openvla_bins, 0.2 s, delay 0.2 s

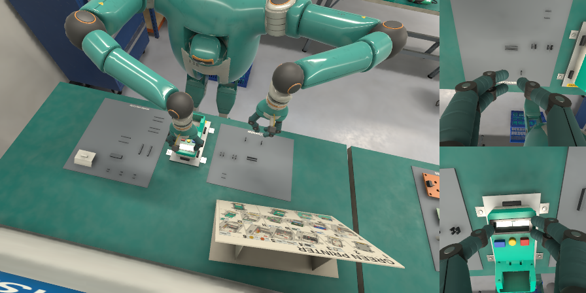R -123 -3 770, -8 45 89, -97 -22 3, 55, tips 0 -37 145, 12 35 146, -12 35 147. L 142 -55 708, -8 45 89, -98 -22 2, 12, tips 0 15 146, 12 -14 147, -12 -14 147. Base. Camera 761, 8 -46 -89

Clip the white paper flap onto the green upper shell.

129 126 123 128 128 128 110 128 129 128 128 128 128 128 128 128 128 128 128 128 128 128 24 128 128 128 128 128 128 128 128 128 128 128 128
